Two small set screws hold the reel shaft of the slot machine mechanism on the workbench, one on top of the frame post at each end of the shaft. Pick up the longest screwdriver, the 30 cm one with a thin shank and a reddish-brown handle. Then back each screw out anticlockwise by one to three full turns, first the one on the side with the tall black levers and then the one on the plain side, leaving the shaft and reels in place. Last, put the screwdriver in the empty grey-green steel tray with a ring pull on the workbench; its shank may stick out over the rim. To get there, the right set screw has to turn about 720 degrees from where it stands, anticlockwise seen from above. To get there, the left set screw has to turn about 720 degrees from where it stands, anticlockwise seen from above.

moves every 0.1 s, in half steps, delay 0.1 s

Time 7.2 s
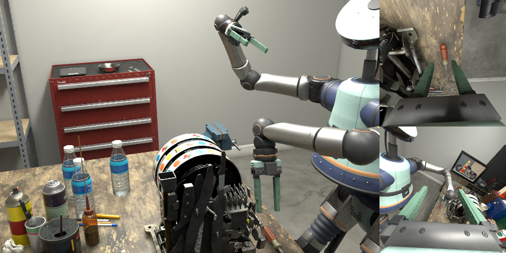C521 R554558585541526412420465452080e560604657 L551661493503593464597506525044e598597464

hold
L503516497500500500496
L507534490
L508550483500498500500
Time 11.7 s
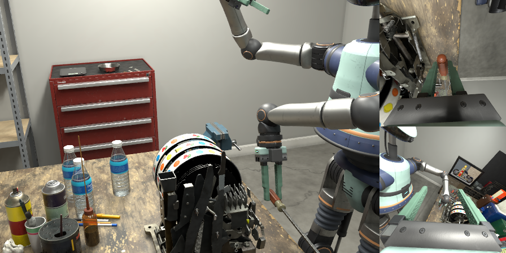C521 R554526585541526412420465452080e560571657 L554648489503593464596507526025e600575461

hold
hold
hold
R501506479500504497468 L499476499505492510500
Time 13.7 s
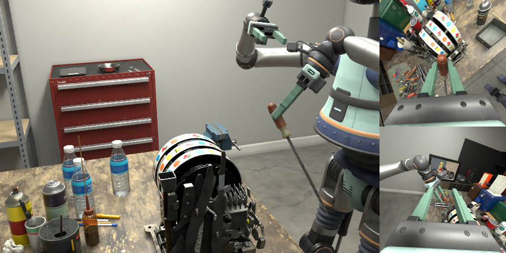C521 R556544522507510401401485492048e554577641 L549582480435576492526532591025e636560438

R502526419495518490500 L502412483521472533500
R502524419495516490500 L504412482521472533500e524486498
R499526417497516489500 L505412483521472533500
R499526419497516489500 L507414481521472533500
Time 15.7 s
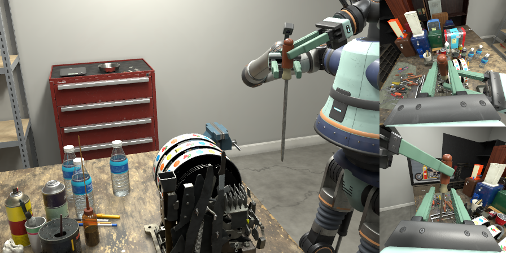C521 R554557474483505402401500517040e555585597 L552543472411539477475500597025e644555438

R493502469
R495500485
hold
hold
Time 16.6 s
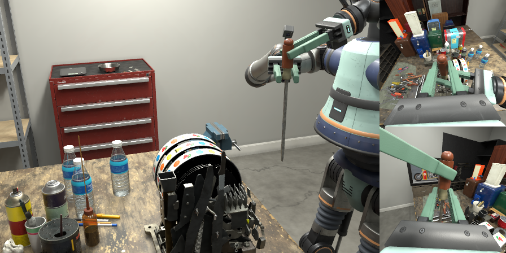C521 R552558468483505402401500517023e557583592 L552543472411539477475500597025e644555438

hold
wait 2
L500500500500500500515
hold
hold
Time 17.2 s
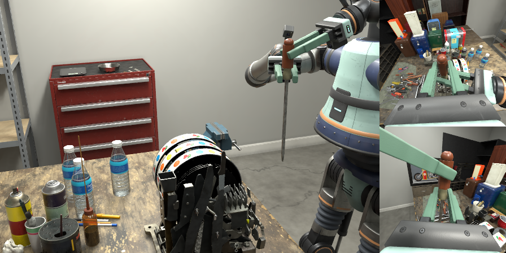C521 R552558468483505402401500517022e557583592 L552543472411539477475501597030e644555438

hold
L499502501501506499500
L494504503500518494500
L490504505500532492500
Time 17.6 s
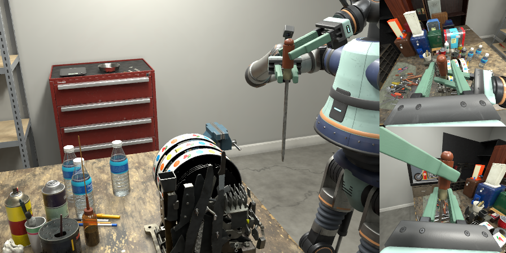C521 R552558468483505402401500517022e557583592 L552543472411540479477500597040e644556437

L489506506501542487500
L489506506500546486500
L490506507500548486500
L490504507500544489500e497502500
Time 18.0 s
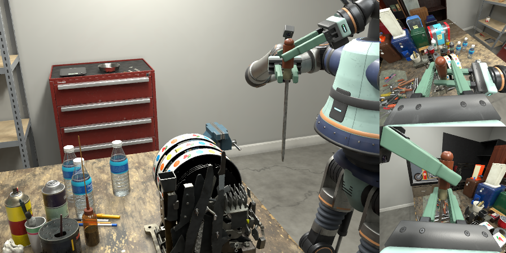C521 R552557467483505402401500517022e557583592 L550544473412548504506501600040e647559436

L492502506500538492500
L496500504500526494460
L499502501500512497500
hold
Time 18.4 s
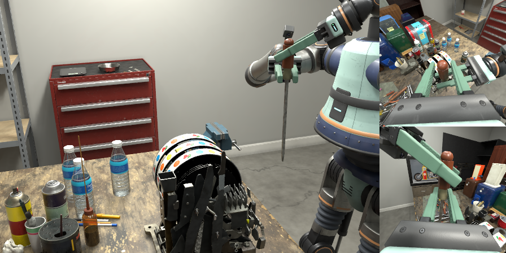C521 R552557467483505402401500517022e557583592 L548545474420553528532500595039e646559436

L501500501
hold
hold
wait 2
R500500500500500500522
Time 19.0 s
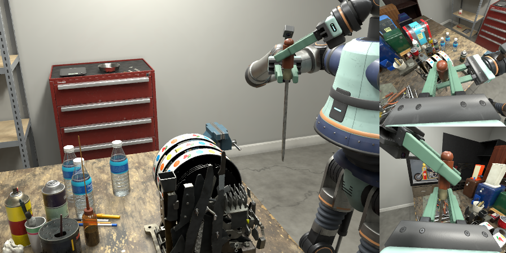C521 R552557467483505402401500517022e557583592 L548545474420553529534500594022e646560436

hold
hold
hold
hold
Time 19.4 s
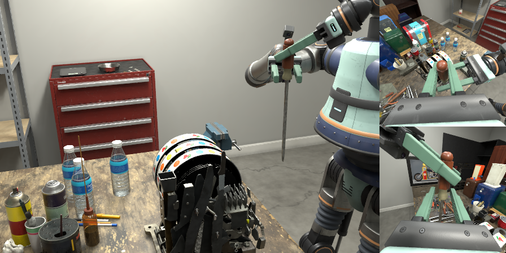C521 R552557467483505402401500517043e557583592 L548545474420553529534500594022e646560436

hold
R502500513
R505498532
R509496555e484506546 L490490496497498500500
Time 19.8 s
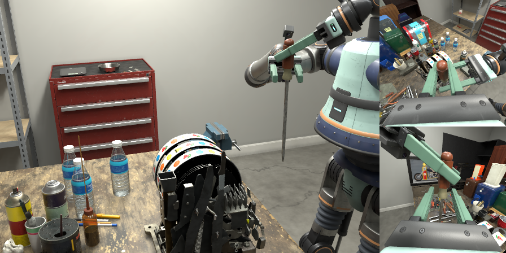C521 R553557469483505402401500517044e556584592 L548545474420553529534500594022e646560436

R512496572e482506560 L474472487494498500500
R508498579 L454454479492496503500
R497498582 L434444471490494505500
R482498580 L417454471490494505500
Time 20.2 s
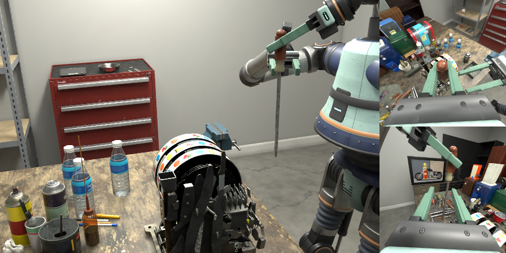C521 R554557485483505402401500517044e553586604 L541538471419554525532504595022e640556438

R473500579 L403476480492494503500
R472500564e496492571 L399496487493496502500
R480500544e499488551 L398510489493496502500
R489500523 L401526489494498497500
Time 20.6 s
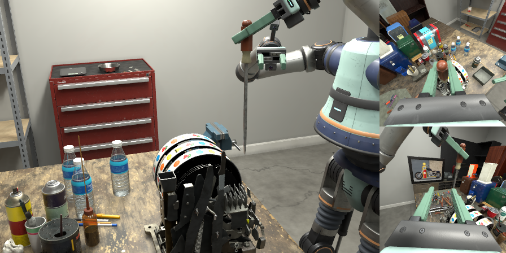C521 R549556500483505402401500517044e551586621 L521534467418554519529510595022e624549446

R496500507 L409546488496498493500
L415560488497498489500
L420568488497500486500
L435560493495500487500
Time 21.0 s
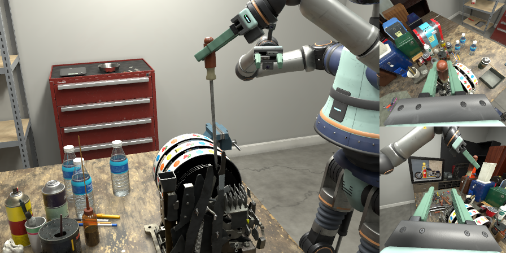C521 R548556502483505402401500517044e551585625 L501545464422560517529511595022e609548457

L455544496497500492500
L476524496498500496500
L491510497
hold
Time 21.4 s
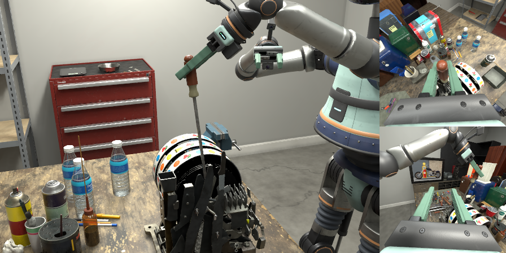C521 R548556502483505402401500517044e551585625 L493553464426565516530511595022e599547470

hold
hold
L504504496501498499500
L507510490500498497500
R500500500 L509516484500500497500
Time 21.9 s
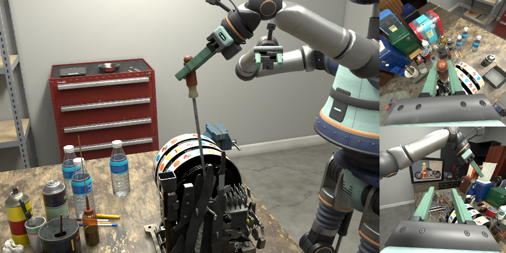C521 R548556502483505402401500517044e551585625 L493553463426565516530510595022e599547470

L509520484501500496500
L504524487
L497526492
L496520496
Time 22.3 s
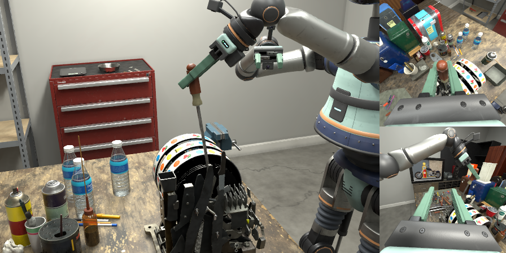C521 R548556502483505402401500517044e551585625 L494558460427567516529509595022e600549468

L497510497
hold
hold
hold
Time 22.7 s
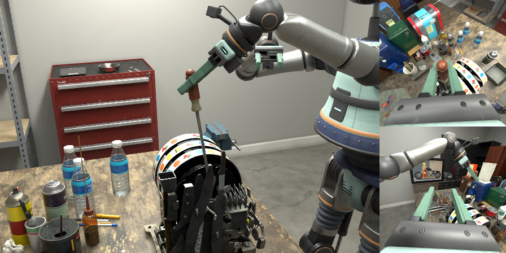C521 R548556502483505402401500517044e551585625 L494560459428567516529509595022e599550467

hold
L497502497
L496504496
L493504496
L491504497
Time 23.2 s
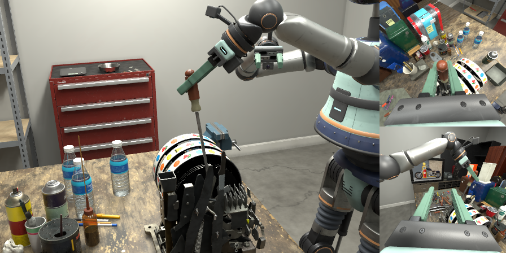C521 R548556502483505402401500517044e551585625 L494560459428567516529509595022e599550468

L490506496
hold
hold
hold
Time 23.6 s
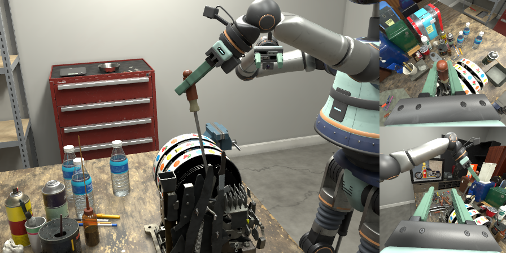C521 R548556502483505402401500517044e551585625 L493560459428567516529509595022e597549471

L503498497
L507492498
L506486500
L501484501
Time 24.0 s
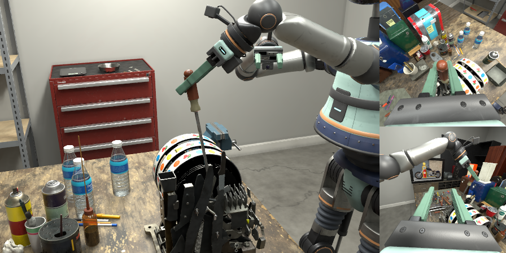C521 R548557502483505402401500517044e551585625 L493560459427567516529509595022e598550469

L496492502
L494502500
L499506499
L503508500
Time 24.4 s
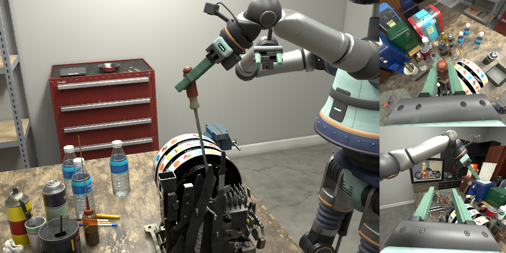C521 R548556502483505402401500517044e551585625 L493558459427567516529509595022e597548472

hold
hold
hold
L499494501
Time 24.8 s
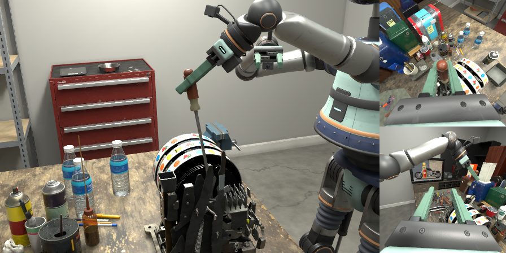C521 R548556502483505402401500517044e551585625 L493559459427567516529509595022e598549470

L496492502
L492494503
L492500503
L494506503
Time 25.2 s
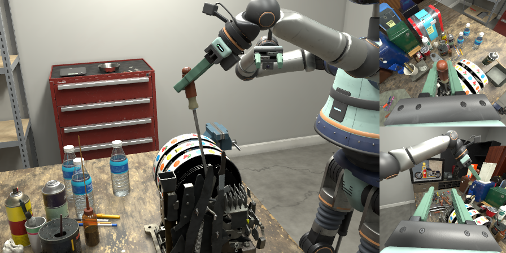C521 R548556502483505402401500517044e551585625 L492559459427567516529509595022e596547474

L501510501
hold
hold
hold
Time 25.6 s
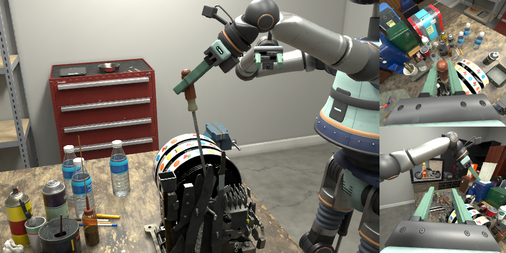C521 R548556502483505402401500517044e551585625 L492560459427567516529509595022e597549472

hold
hold
L500502497
L499504499
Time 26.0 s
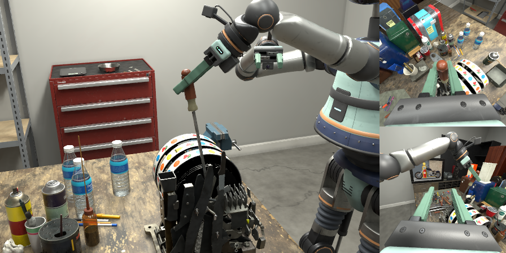C521 R548556502483505402401500517044e551585625 L492560460427567516529509595022e597549472

hold
L497504497
hold
hold
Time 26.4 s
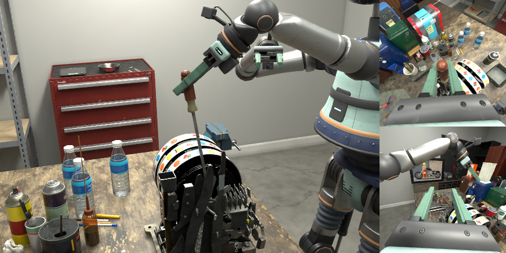C521 R548556502483505402401500517044e551585625 L491560459428567516529509595022e596548473

hold
L501502501
L506504503
hold
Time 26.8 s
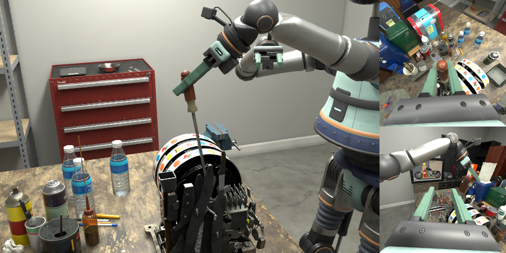C521 R548556502483505402401500517044e551585625 L492560460427567516529510595022e596549473

hold
hold
hold
R491504519503504500500 L500502500
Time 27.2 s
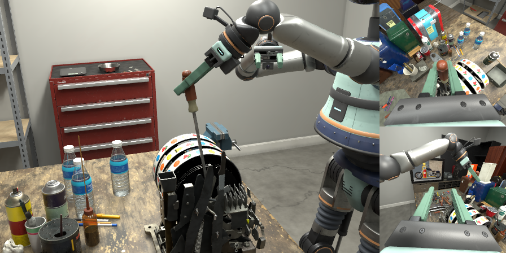C521 R548556502483505402401500517044e551585625 L492560460427567516529510595022e598550470

R483508542504508498500 L499498499
R475512562506512497500 L499498501
R470514573508514497500 L500498503
R468516577508514497500e515490575 L503500503
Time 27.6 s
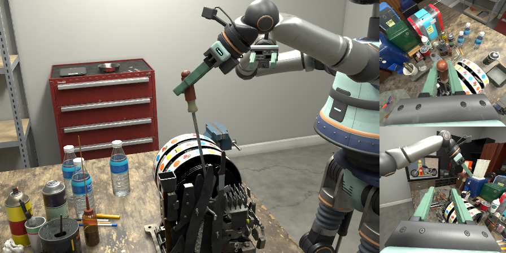C521 R544558512477509403403500524044e552586632 L492561460427567516529510595022e597549471

R470516576508514497500 L501502501501500501500
R468514577508514497500 L496506496506496505500
R467516579508516497500 L486508489510492512500
R468518577510516498500 L480508486512492517500
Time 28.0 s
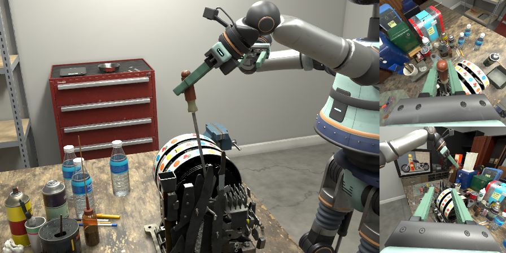C521 R537561530466515407406501534044e557584647 L491560459425564515527509596022e598551469

R471514572508514497500e533484564 L480510486510492515500
R475510556507510498500 L486510492507494510500
R485506533504506498500
R492504514
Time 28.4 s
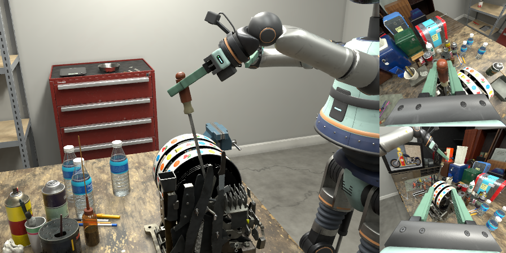C521 R532564544458521411409500543044e563582660 L488560458419556515522507597022e600555464

R496502504500502500500
hold
hold
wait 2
R498500496
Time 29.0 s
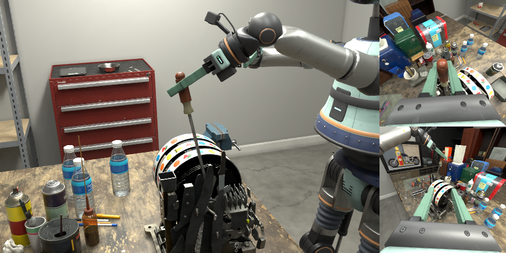C521 R531564545457521412410500544044e564582662 L488560457418556515522507597022e600555464

hold
hold
hold
L499504499503506497500
L497500500503512497500
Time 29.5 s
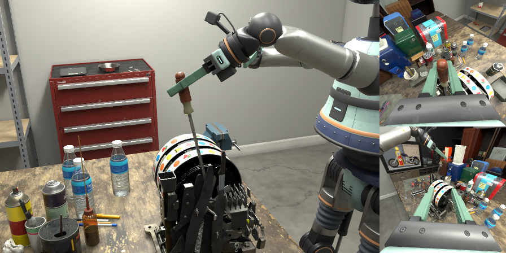C521 R531564545457521412410500544044e564582662 L488560457418556515522507597022e600555464

L497498503503510497500
R500500500 L499496504
R500500500
hold
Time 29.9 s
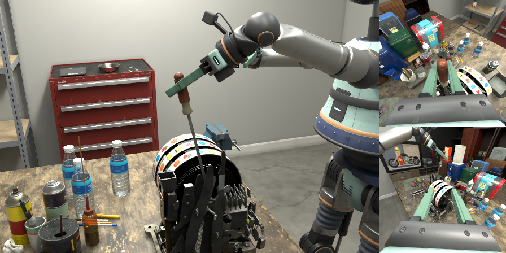C521 R531565544457521412410500544044e564582662 L487560458421557521528504596022e597552470

L501498501
L501504501
L501504499500500500500
hold
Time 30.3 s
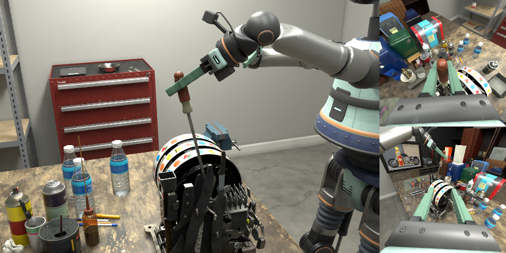C521 R531565545457521412410500544044e564582662 L487560458420557521528504596022e597553469

hold
hold
L501504496499492501500
L501508490497484500500
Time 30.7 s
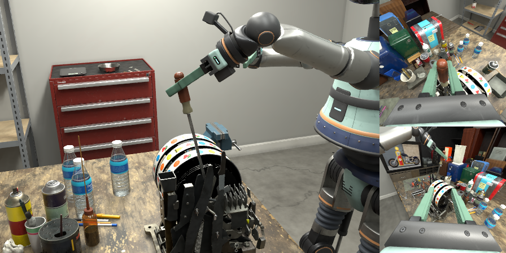C521 R531565545457521412410500544044e564582662 L487560458420557520527505596022e597553469

L494510478501478499500
L484514468508474494500
L485518472527464492500
L492520482546454492500
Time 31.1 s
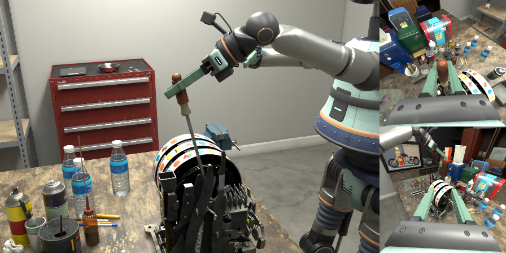C521 R531564545457521412410500544044e564582662 L486560454418557509512501599023e598553467

L498520487561448491500
L501522493565450492500
L500524497561454494500
L500524497558456494500
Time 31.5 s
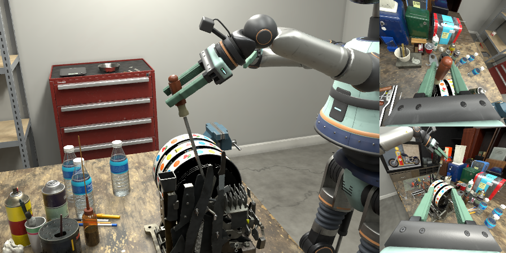C521 R531565545457521412410500544044e564582662 L486562451418557504479463590035e598554467

L500524500548462493500
L499522501538468495500
L493524499530462495500
L487526496522452494500
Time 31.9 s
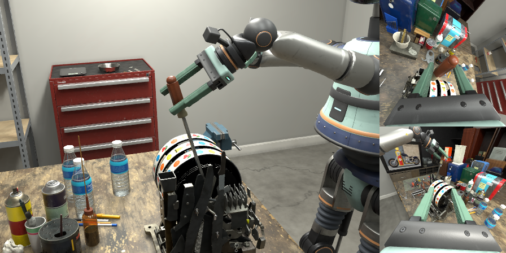C521 R531565544457521412410500544044e564582662 L486564449418558499459444572048e599555465

L488526492517446494500
L495522487515444495500
L505518480516442498500
L512514478516442501500
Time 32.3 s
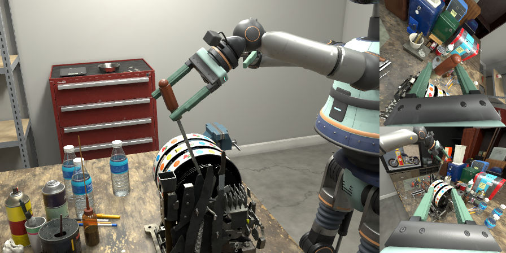C521 R531565544457521412410500544044e564582662 L484565445423558473438443554056e597553469

L517514485513442504500
L520512494510444507500
L523510502507446507500
L524510506506448508500
